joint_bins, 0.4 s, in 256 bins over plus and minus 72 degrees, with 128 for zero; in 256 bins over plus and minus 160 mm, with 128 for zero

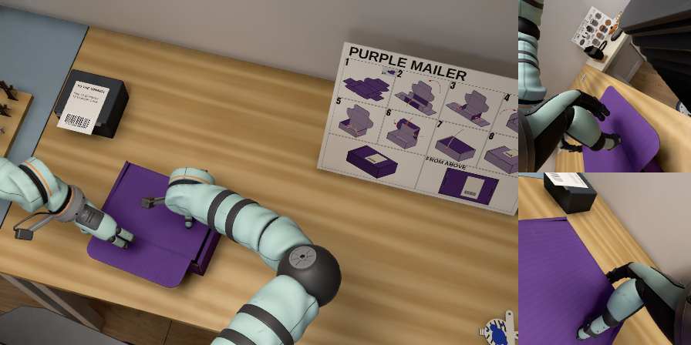R joints 79 38 -94 94 74 -63 91, 471 -53 84, -25 -1 -97, 94 24 -25, 81, tips 13 -10 103, 18 88 105, 3 90 106. L joints 53 52 -66 125 82 -58 4, 332 42 148, 10 -4 -99, 1 100 -4, 34, tips 13 -16 104, 18 -63 105, 4 -62 105. Torso joints 321. Base. Camera 83 -366 1346, 36 16 -92, 38 -92 -1

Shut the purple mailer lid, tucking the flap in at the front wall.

128 128 128 128 128 128 128 255 128 129 128 128 128 128 128 128 128 126 108 124 122 111 120 143 109 128 128 128 128 128 128 128 128 128 127 128 128 128
